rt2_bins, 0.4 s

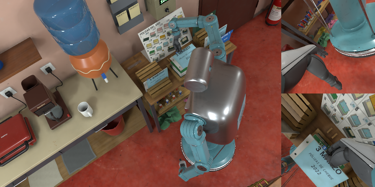R 388 -433 861, -74 47 -47, 47 -13 -87, 0, tips 19 55 116, 22 67 127, 3 64 127. L 104 322 407, -8 12 -99, -57 81 14, 96, tips 15 12 123, 21 -106 124, 4 -106 125. Base. Camera -28 645 2327, 33 -37 -87, -90 -41 -17

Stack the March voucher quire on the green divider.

0 128 128 115 128 128 128 255 128 128 128 128 128 128 128 128 128 128 128 128 128 128 128 0 128 128 128 128 128 128 128 128 128 128 128 128
